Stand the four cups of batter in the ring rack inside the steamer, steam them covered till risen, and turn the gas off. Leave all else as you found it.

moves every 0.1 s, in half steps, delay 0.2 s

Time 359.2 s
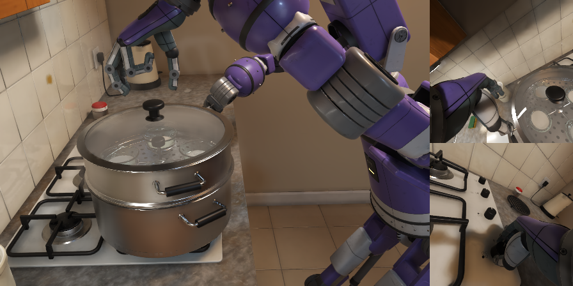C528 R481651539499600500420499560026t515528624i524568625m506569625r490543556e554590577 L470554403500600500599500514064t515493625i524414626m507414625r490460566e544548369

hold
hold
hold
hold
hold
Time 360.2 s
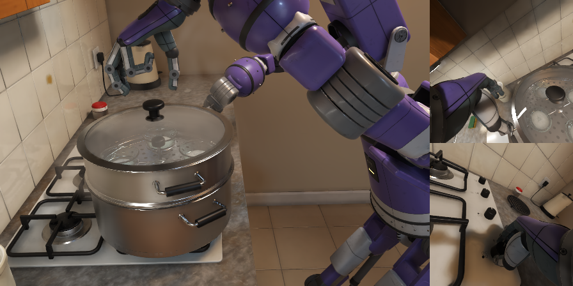C528 R481651539499600500420499560026t515528624i524568625m506569625r490543556e554590577 L470554403500600500599500514064t515493625i524414626m507414625r490460566e544548369

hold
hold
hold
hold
R502500503500468497500
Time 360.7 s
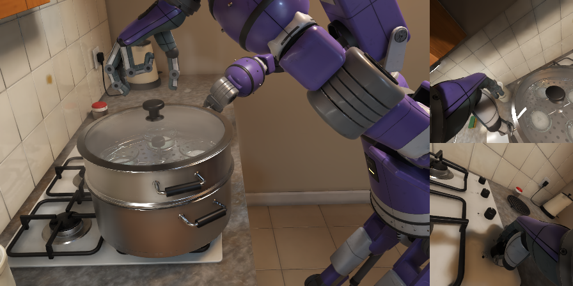C528 R481651539499600500420499560026t515528624i524568625m506569625r490543556e554590577 L470554403500600500599500514064t515493625i524414626m507414625r490460566e544548369

R502500503500434497500
R502500503500418500500
R502500503498414501500
R501500502500416500500
R501500502500422500500
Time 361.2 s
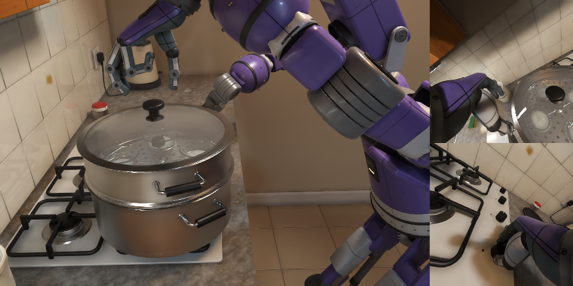C528 R481651539500600500402500520026t515528624i523569625m505569625r490543556e562589580 L471554403500600500599500514064t515493625i524414626m507414625r490460566e544548369

R500498503498450501500
hold
R500498500500494503500
Rt497526490i499485496m501489496
hold
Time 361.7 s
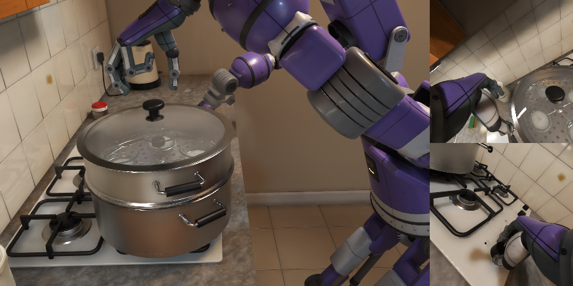C528 R481651539500600500403500477026t516528624i523569625m505569625r490543556e568588582 L471554403500600500599500514064t515493625i524414626m507414625r490460566e544548369

hold
Rt498514496i499493498m500494498
Rt499500500i499500500m499500500
Rt500499500i499501500m499501500
Rt500499500i500501500m500502500
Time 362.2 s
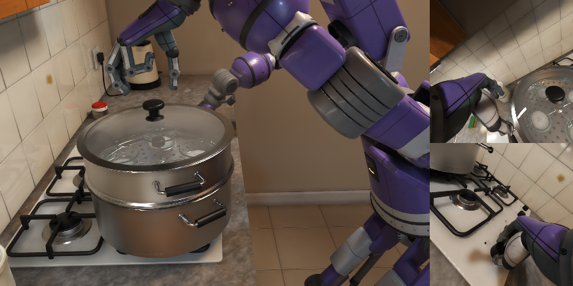C528 R481651540499600500403499476027t517527624i524569625m506569625r490543556e569588582 L471554403500600500599500514064t515493625i524414626m507414625r490460566e544548369

R500500500t500499500i500502500m500502500
Rt500498500i500503500m500503500
Rt499490500i500508500m500508500r500499504
Rt499487500i500509500m501509500r500498506
Rt499490500m501506500r500497507
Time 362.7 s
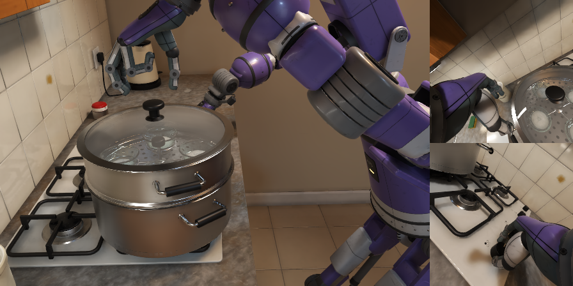C528 R481651539499600500403499476034t517524624i523573626m505573625r490543556e569588582 L471554403500600500599500514064t515493625i524414626m507414625r490460566e544548369

Ri500503500r500499506
Rr500500504
Rr500500503
hold
hold
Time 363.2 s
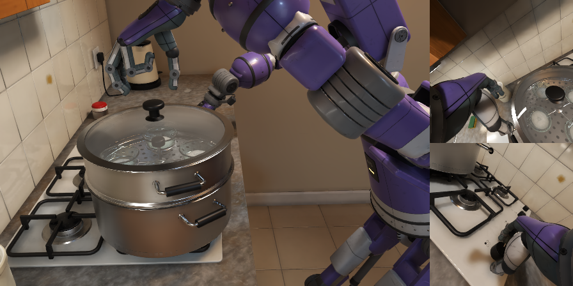C528 R481651539499600500403499476052t515513624i523580626m506580625r490540565e569588582 L471554403500600500599500514064t515493625i524414626m507414625r490460566e544548369

hold
hold
R500492500 L505500496t500503500i500497500m500497500
R500476500499500498500 L517498489
R500450503t500495500i500506500m501506500 L537496479
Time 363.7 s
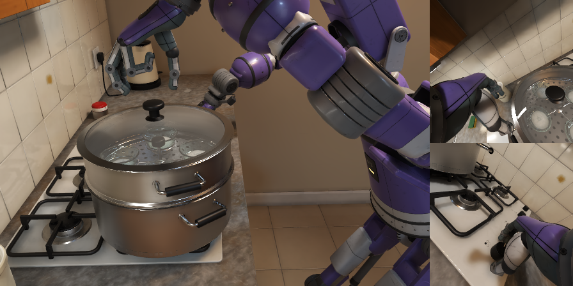C528 R481651539499600500403499475053t515513624i523580626m506580625r490540566e569588582 L471554403500600500599500514065t515493625i524414626m507413625r490460566e545548368

R500422510t500492500i500509500m501509500 L557494465
R502408522 L571494457
R503408539 L580492450
R502424544 L580494450e558510447
R500444538 L577494452
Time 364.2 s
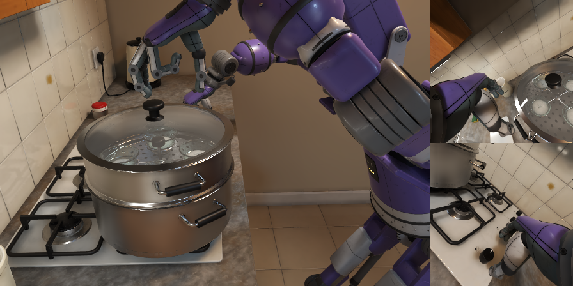C528 R481634543500600500403499476068t515506624i523589626m507588625r490540566e571586582 L483553396500600500599500514070t515495625i524411626m507411625r490460566e551550360

R500468523 L564494462
L545494473
L523498484
L511500494
hold
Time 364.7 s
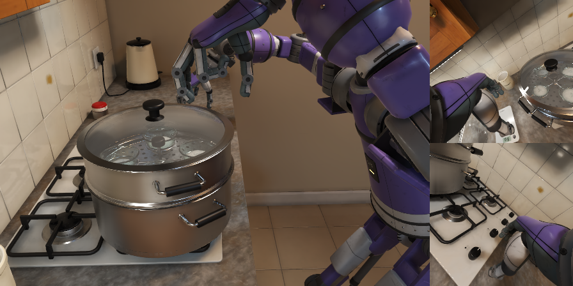C528 R481624549500600500403500475069t515505624i523589626m507589625r490540566e573586583 L500552386500600500599500514070t515495625i524411626m507411625r490460566e563553349

R500500500 L500500500
hold
hold
hold
hold
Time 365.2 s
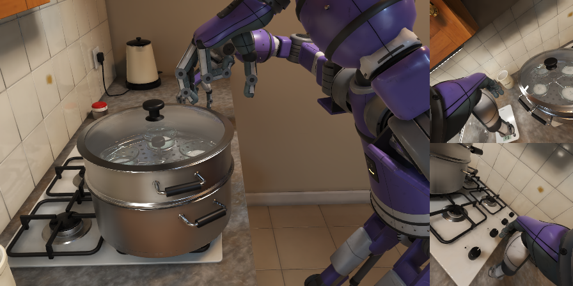C528 R481624549500600500403500475069t515505624i523589626m507589625r490540566e573586583 L501552385500600500599500514070t515495625i524411626m507411625r490460566e564553348

hold
hold
hold
hold
hold
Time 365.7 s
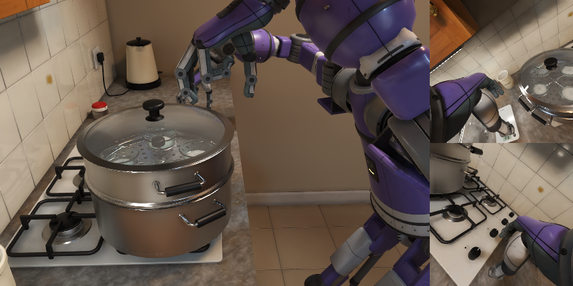C528 R481624549500600500403500475069t515505624i523589626m507589625r490540566e573586583 L501552385500600500599500514070t515495625i524411626m507411625r490460566e564553348

hold
hold
hold
hold
hold
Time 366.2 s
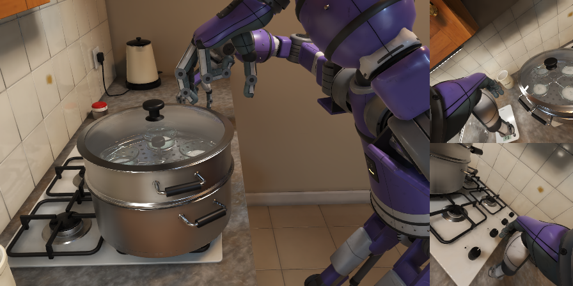C528 R481624549500600500403500475069t515505624i523589626m507589625r490540566e573586583 L501552385500600500599500514070t515495625i524411626m507411625r490460566e564553348

hold
hold
hold
hold
hold
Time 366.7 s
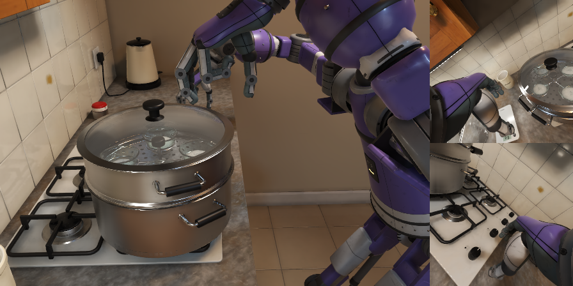C528 R481624549500600500403500475069t515505624i523589626m507589625r490540566e573586583 L501552385500600500599500514070t515495625i524411626m507411625r490460566e564553348

done
